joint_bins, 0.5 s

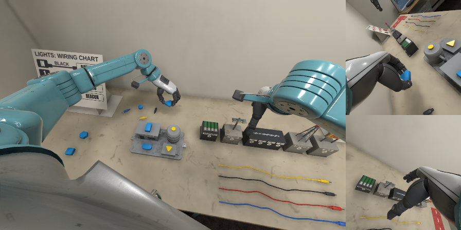R joints 78 22 -72 115 -138 103 -100, 463 -47 263, 0 0 -100, 100 0 0, 96, tips 15 -12 123, 21 106 124, 4 106 125. L joints 56 50 -57 77 98 -65 -59, 511 279 116, 0 0 -100, -31 95 0, 26, tips 15 -27 124, 21 -68 125, 4 -68 125. Torso joints 379. Base. Head 29 52. Camera 112 36 609, 55 30 -78, 48 -88 0

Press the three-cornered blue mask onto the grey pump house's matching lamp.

128 128 128 128 128 128 128 255 128 128 128 128 128 128 128 128 128 119 150 123 191 134 121 124 30 128 128 128 128 128 128 128 128 128 128 128 128 128 128 128
